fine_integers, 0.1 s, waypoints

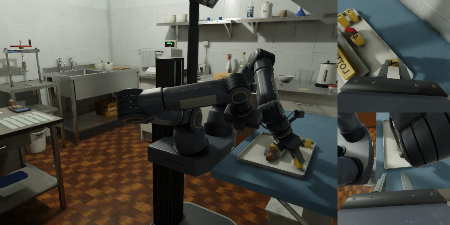R 327 -233 149, 1 60 -80, 100 -2 0, 39. L 482 -101 46, 42 41 -81, 70 -72 0, 27. Base. Camera 569 -1057 456, -55 79 -27, 82 57 0
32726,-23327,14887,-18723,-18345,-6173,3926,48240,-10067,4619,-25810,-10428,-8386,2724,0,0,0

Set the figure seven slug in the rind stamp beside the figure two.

32700,-23314,14903,-18758,-18427,-6231,3926,47768,-9120,8852,-26699,-8770,-8744,0,-26,-3,4
